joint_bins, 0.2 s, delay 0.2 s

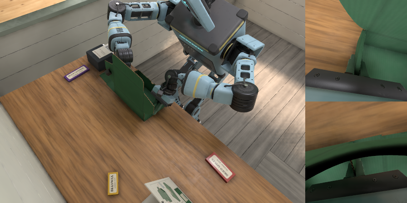R joints 135 27 -101 93 93 -80 65, 569 -111 16, 9 0 -100, 1 -100 0, 2. L joints 142 34 -110 118 62 -72 92, 560 124 32, 56 0 -83, 0 -100 0, 9. Torso joints 257. Base. Camera 1019 525 939, -44 -40 -81, -73 68 7

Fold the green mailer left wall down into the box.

128 128 128 128 128 128 128 0 127 128 128 127 127 128 128 20 128 128 128 128
